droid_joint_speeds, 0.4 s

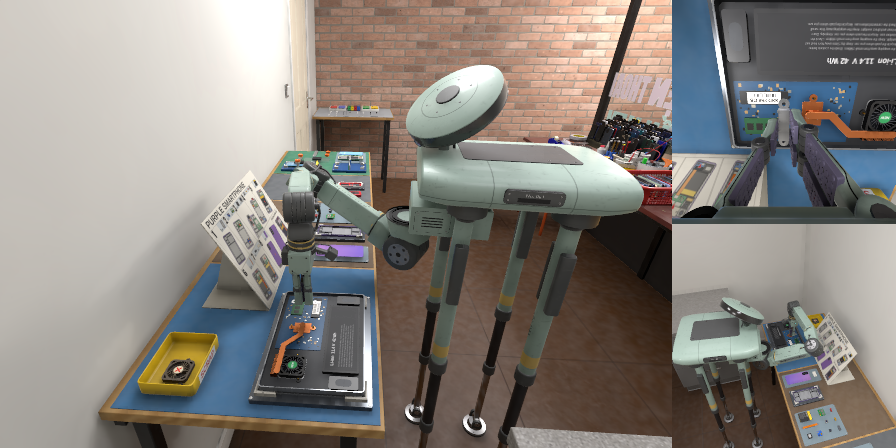R joints 23 113 -66 121 -57 98 -82, 474 250 79, -1 -1 -100, -12 99 -1, 13. Torso joints 520. Base. Camera 262 961 651, 16 -88 -45, -98 -18 0

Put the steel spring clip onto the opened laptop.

[-0.36, -0.12, -0.14, -0.13, -0.18, 0.03, 0.18, 0.94, -0.001, 0.000, 0.000, 0.000]
